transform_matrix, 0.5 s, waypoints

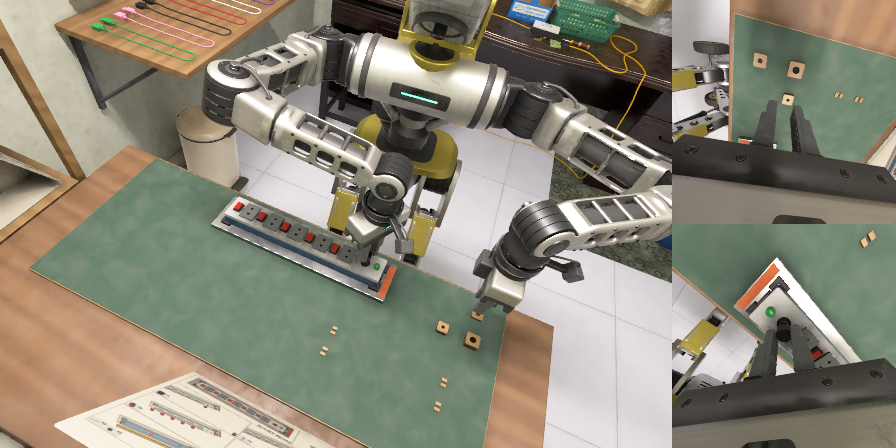R 361 -2 91, 0 0 -100, 81 -59 0, 18. L 416 214 133, 0 0 -100, 99 -11 0, 18. Base. Camera 824 10 728, -62 -11 -78, -31 94 11
right matrix: 0.588 0.809 0.000 0.361 0.809 -0.588 -0.004 -0.002 -0.003 0.003 -1.000 0.091; gripper: 0.018
left matrix: 0.111 0.994 0.000 0.416 0.994 -0.111 0.000 0.214 0.000 0.000 -1.000 0.133; gripper: 0.018
base: 0.000 0.000 0.000

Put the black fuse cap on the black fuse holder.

right matrix: 0.585 0.811 0.000 0.363 0.811 -0.585 -0.005 -0.001 -0.004 0.003 -1.000 0.085; gripper: 0.015
left matrix: 0.103 0.995 -0.003 0.415 0.995 -0.103 0.002 0.214 0.002 -0.003 -1.000 0.133
